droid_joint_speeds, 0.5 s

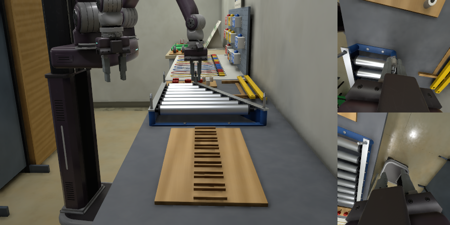R joints 52 -3 37 121 0 25 0, 220 -391 147, 0 0 -100, -79 -61 0, 40. L joints -27 32 28 89 0 30 124, 424 5 74, 0 0 -100, 99 12 0, 16. Torso joints 707. Base. Camera 598 -1358 325, -20 94 -28, 98 20 -3

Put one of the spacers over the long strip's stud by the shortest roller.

[0.00, 0.00, 0.00, 0.00, 0.00, 0.00, 0.00, 0.57, 0.00, 0.00, 0.00, 0.00, 0.00, 0.00, 0.00, 0.68, 0.000, 0.000, 0.000, 0.000]
